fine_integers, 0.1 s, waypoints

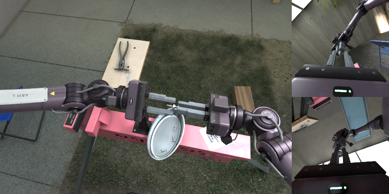R 450 -142 369, 1 100 0, -95 0 31, 12. L 449 -110 369, 0 -100 0, -76 0 -64, 25. Camera 191 -131 878, 47 16 -87, 22 -97 -6
44969,-14171,36870,-10360,14387,14363,1200,44858,-11029,36925,7890,-17027,17021,2533

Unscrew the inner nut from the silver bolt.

44990,-14178,36958,-7012,17778,17780,0,44947,-11019,36960,3826,-20134,20129,33
